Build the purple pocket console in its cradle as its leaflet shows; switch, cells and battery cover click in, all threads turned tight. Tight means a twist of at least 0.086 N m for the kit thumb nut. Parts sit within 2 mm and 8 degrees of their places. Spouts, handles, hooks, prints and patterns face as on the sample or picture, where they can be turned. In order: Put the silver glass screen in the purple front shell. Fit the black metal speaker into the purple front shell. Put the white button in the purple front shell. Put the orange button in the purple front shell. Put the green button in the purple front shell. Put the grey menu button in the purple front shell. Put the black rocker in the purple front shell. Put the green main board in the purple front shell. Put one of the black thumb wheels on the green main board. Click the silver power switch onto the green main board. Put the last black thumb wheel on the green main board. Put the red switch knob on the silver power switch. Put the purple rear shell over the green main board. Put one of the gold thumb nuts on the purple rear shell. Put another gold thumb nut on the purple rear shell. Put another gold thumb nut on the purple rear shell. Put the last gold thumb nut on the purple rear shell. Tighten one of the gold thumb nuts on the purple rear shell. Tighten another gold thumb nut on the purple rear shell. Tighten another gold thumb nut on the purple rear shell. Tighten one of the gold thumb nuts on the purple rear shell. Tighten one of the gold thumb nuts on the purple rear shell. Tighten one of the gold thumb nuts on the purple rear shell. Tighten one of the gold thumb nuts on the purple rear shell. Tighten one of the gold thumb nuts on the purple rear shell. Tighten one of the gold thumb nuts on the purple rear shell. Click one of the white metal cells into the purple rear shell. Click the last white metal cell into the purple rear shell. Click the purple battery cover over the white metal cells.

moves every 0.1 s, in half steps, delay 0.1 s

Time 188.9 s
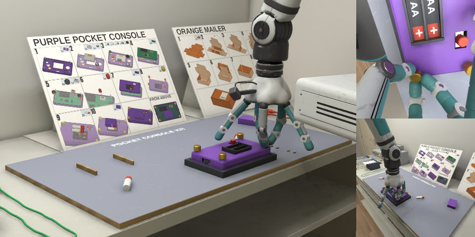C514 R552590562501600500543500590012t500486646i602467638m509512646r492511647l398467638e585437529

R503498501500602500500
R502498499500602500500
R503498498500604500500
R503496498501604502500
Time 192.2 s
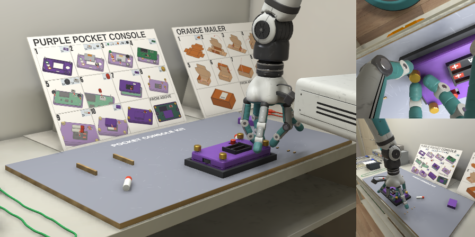C514 R552590562500600500418500557022t500481647i609465632m511515647r489515647l390464632e585437529

R504500500500398500500
R502498499500398500500
R502498499500398500500i504499496
R502498499500398500500
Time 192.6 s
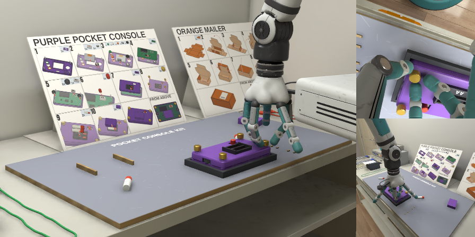C514 R552590562500600500403500474022t500481647i609465633m511515647r489515647l389464631e585437529

R503498501501398502500
R502498499501396502500
R503498498500396500500
R502498499500398500500
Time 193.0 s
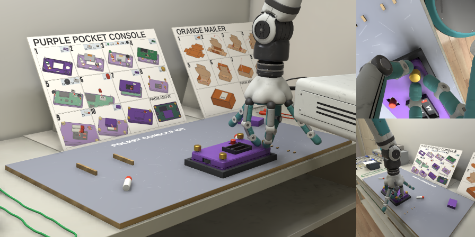C514 R552590562500600500449500414022t500481647i610465632m511515647r489515647l389464631e585437529

R503498501500398500500
R503498501500398500500
R502500499501398502500
R502500499501408502500
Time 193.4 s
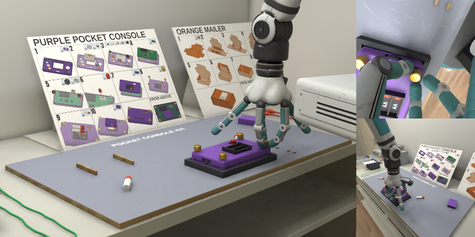C514 R552590562500600500513500401022t500481647i610465632m511515647r489515647l389464631e585437529

R503498498500444500500
R504498500500480500500
R503498501
hold
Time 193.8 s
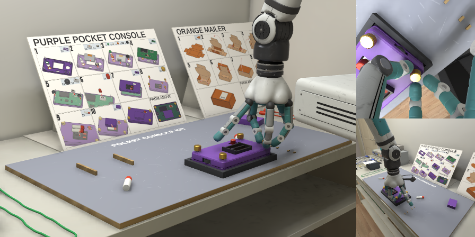C514 R552590562500600500555500416022t500481647i610465632m511515647r489515647l389464631e585437529

R502498499t500502500m499498500r502498500l498499498
R502498499500504500500t500505500m497496500r503496500
R502498499500506500500t500505500r503495500
R502498499500510500500t500505500m497496500r503495500
R503498498500524500500t500501500m497496500r504495500
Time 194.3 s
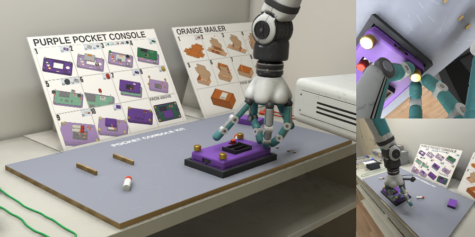C514 R552590562500600500553500415015t500485647i610465632m509513647r491512647l388464630e585437529

R503500498500558500500t500501499m499499499r502498499
R502500499500588500500t500505497i502499498m498497497r502497497l501500500
R503500501500600500500i500499500m498498498l502501502
R503498501500602500500i499500501l503501503
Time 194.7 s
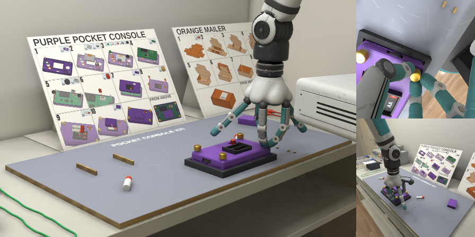C514 R552590562500600500525500403012t500485647i610465632m509511647r493510648l388463630e585437529

R502498499500602500500t500504498i498500501l502501502
R502498499500602500500
R502498499500602500500
R503498501500604500500i496502503r501497499l501501501
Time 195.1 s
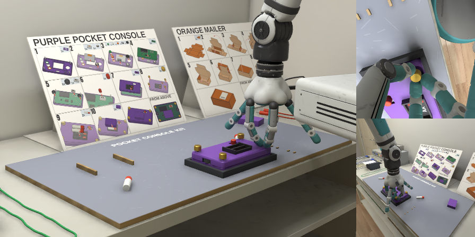C514 R552590562500600500443500418012t500486647i607465634m509511647r493511646l392465634e585437529

R503498501500604500500i495502504
R502498499500602500500
R502498499500602500500
R503498498500602500500
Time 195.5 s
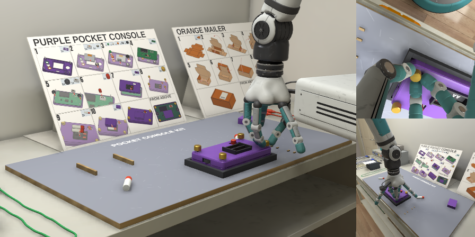C514 R552590562500600500402500481012t500486647i603467637m509511647r493511647l393466635e585437529

R503498498500602500500
R502498499500604500500
R502498499500604500500
R503498501500602500500
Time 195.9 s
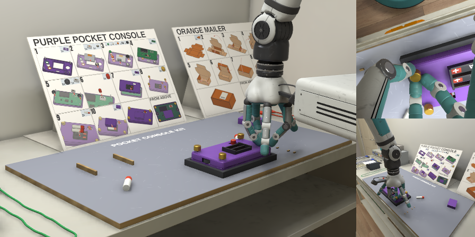C514 R552590562500600500417500555012t500486647i602467638m508511647r492511647l393466635e585437529

R502498499500602500500
R502498499501602502500
R502498499501602502500
R502498499500604500500
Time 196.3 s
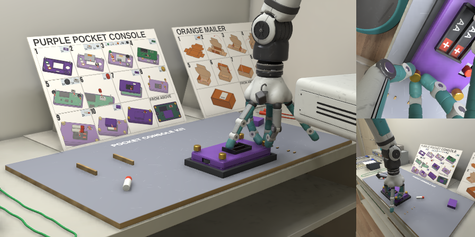C514 R552590562500600500478500598012t500486647i602467638m508511647r492511647l393466635e585437529

R502498499500604500500
R502498499500602500500
R502498499500602500500
R502498499500602500500
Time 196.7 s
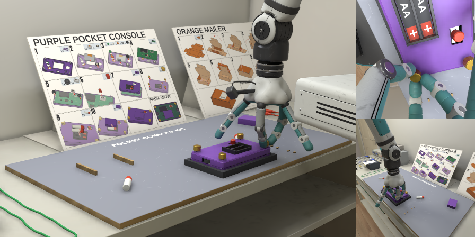C514 R552590562500600500553500585012t500486647i602467638m508512647r492511647l393466635e585437529

R502498499501602502500
R503498501501604502500
R503498501500604500500m498496497r501496498l501500500
R502498499500602500500
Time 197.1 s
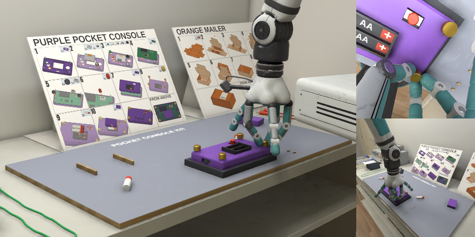C514 R552590562500600500594500534012t500486647i602467638m508512647r492511647l393466635e585437529

R503498498500602500500
R503498498500590500500m497497498l504501503
R503498501500552500500
hold
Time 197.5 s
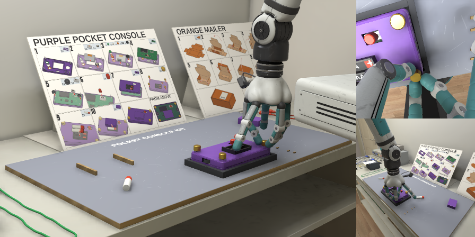C514 R552590562500600500588500453012t500486647i602467638m509511646r492510647l395466635e585437529

hold
R503496498501498502500r501497499
R503496498501496502500t500501499m499499499r501499499
R502498499500490500500t500499500m501500500r500501500l499500500
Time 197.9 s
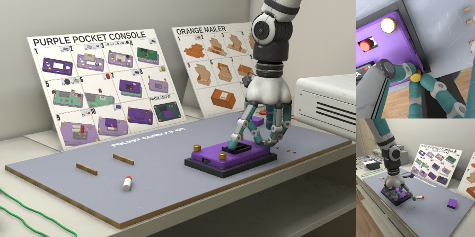C514 R552590562500600500585500447012t500486647i602467638m508511646r492510647l398467638e585437529

R502498499500478500500m501501500
R502498499500446500500r499501500
R503498501500414500500t500499500m501501500l500500499
R503498501500400500500t500498500m501502500r499502500l498499498
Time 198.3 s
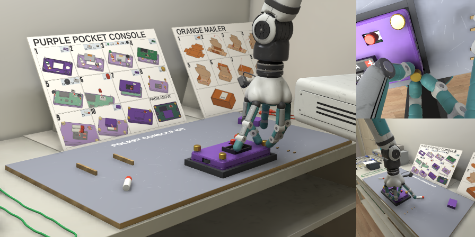C514 R552590562500600500594500466014t500485647i602467638m509512647r491511647l397467638e585437529

R503498498500398500500t500496500m502503500r498503500
R503498498500398500500t500497500i501500500m501502500l498499498
R502498499500398500500i506498496r498503500l495498496
R503500501500398500500i507498494l491497492
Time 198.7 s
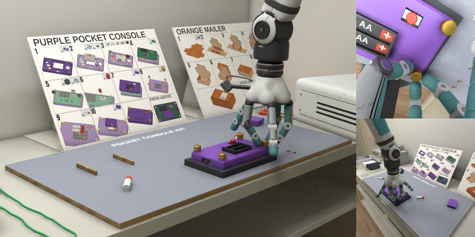C514 R552590562500600500592500540020t500481647i603467638m511515646r489514647l399467639e585437529

R503500501500396500500l489496490
R502498499500396500500i504499497l492497493
R502498499500398500500l494498494
R502498499498398501500l494498495
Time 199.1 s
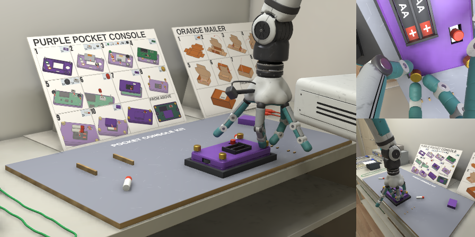C514 R552590562500600500537500593022t500481647i606466635m511515646r488516647l394465635e585437529

R503498501498398501500i504499497r501500500l494498495
R503498501500398500500i504499496
R502498499500398500500i504499496
R502498499500396500500i503499497
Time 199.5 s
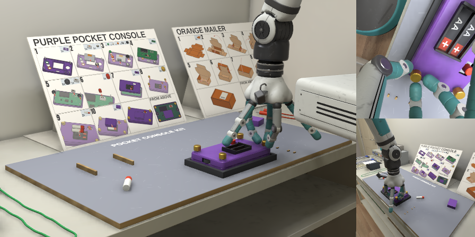C514 R552590562500600500463500593022t500481647i610465632m511515646r489516647l389464631e585437529

R503500498500396500500i502499498
R504500500501398502500
R503498501501398502500
R502498499500398500500
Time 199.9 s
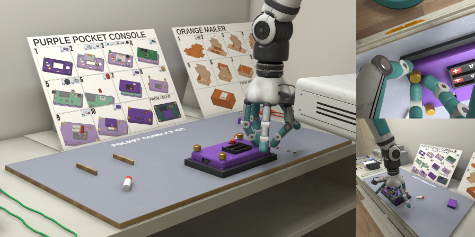C514 R552590562500600500408500540022t500481647i613464629m511515646r489516647l388463629e585437529

R502498499500398500500
R502498499500398500500
R503498501500398500500
R503498501500396500500
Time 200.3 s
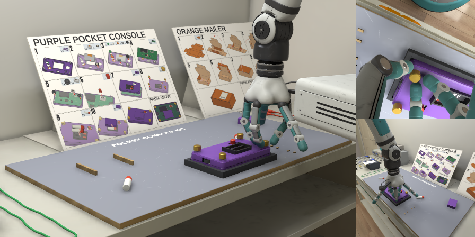C514 R552590562500600500406500465022t500481647i613464629m511515646r489516647l388463629e585437529

R502498499501396502500
R502498499501398502500
R503498498500398500500
R504498500500398500500
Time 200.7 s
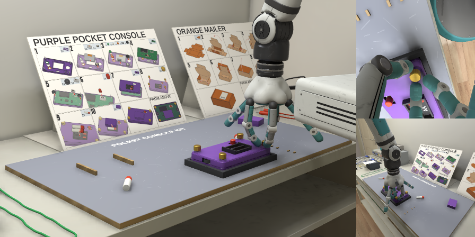C514 R552590562500600500449500414022t500481647i613464629m511515646r489516647l388463629e585437529

R503500501500398500500
R502500499501398502500
R502498499501406502500
R502498499500444500500
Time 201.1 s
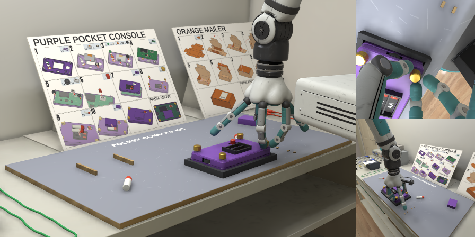C514 R552590562500600500532500405022t500481647i613464629m511515646r489516647l388463629e585437529

R502498499500482500500
hold
hold
R504498500500502500500t500503500m499498500r501497500
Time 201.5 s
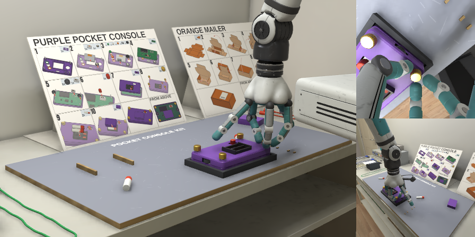C514 R552590562500600500554500416022t500481647i613464629m511515646r489516647l388463629e585437529

R504498500500504500500t500506500m497496500r503495500
R504498500500510500500
R503498501500522500500t500506500m497496500r504495500
R502500499500554500500t500500499m497496500r503496499
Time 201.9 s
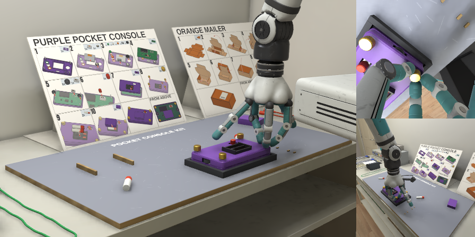C514 R552590562500600500549500413014t500485647i613464629m509512647r491512648l388463629e585437529

R502500499500586500500m498497500r501499499
R503500498500600500500t500505497i498500502m498497498r502495497l501501501
R503498501500602500500t500507498i495502505m497499498r501496498l503501503
R503498501500602500500t500507498i494502505m498499498l505502504
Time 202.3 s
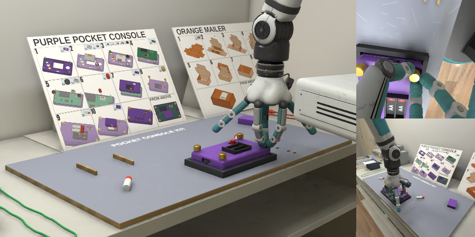C514 R552590562500600500489500401011t500485647i612463630m508510647r492511647l388464630e585437529

R503498501500602500500t500505498i496501503l505502504
R502498499500604500500i498500502m498497498l504501503
R502498499500604500500i496501503r502495497l505502504
R502498499500602500500
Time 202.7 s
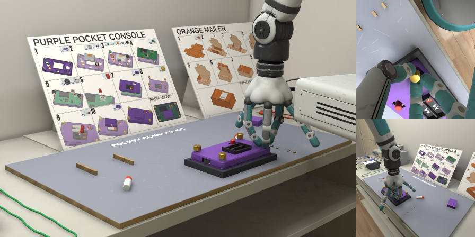C514 R552590562500600500423500437012t500486647i607465634m508511647r492512648l393465634e585437529

R503498501500602500500
R504498500500602500500
R503498498500602500500i498501501m497497498l502500501
R502498499500604500500
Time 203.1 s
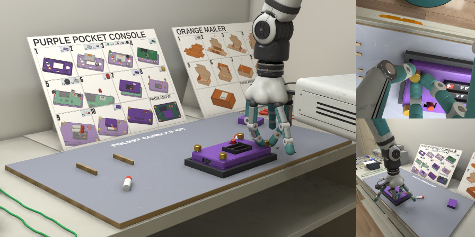C514 R552590562500600500400500498012t500486647i603466637m508511647r492512647l397467637e585437529

R502498499500604500500
R503498501500602500500
R503498501500602500500
R502498499500602500500
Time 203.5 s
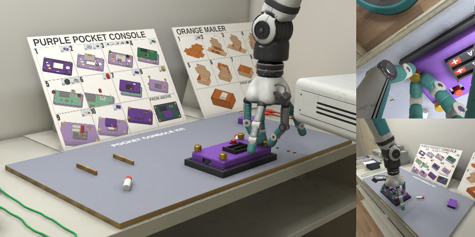C514 R552590562500600500427500569012t500486647i602467638m508511647r492512647l399467638e585437529

R502498499500602500500
R502498499501604502500
R503498501501604502500
R503498498500602500500
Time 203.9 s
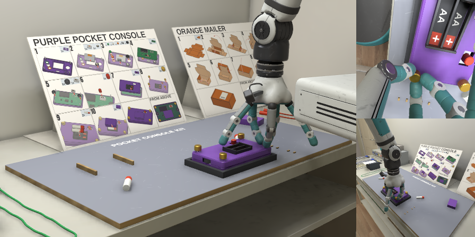C514 R552590562500600500506500600012t500486647i602467638m508511647r492512647l399467638e585437529

R503498498500602500500
R503498498500602500500m496497497r501495498
R503498498500604500500
R502498499500604500500
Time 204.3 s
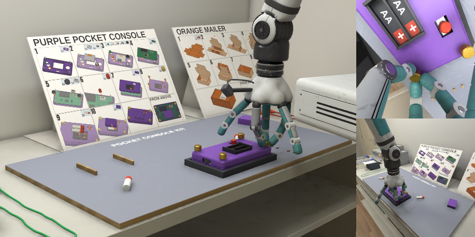C514 R552590562500600500573500568012t500487647i602467638m508511647r492512647l399467638e585437529

R502498499500602500500
R503498498501602502500
R503498498501602502500
R503498498500602500500
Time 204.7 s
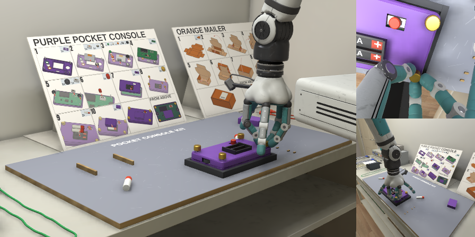C514 R552590562500600500600500498011t500486647i602467638m508511647r491511647l399467638e585437529

R502498499500594500500
R502498499500556500500
R502498499500518500500
R503498501500502500500
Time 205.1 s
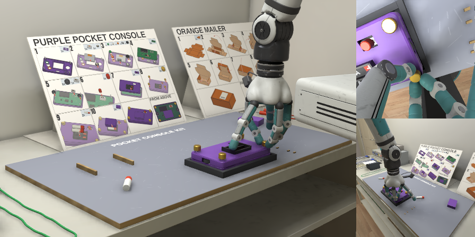C514 R552590562500600500585500447011t500486647i602467638m508511647r491511647l399467638e585437529

hold
Rt500503499m497498499r502497499
R502498499500498500500t500501500m499499500r501499500
R502498499500494500500t500499500m501500500r500501500
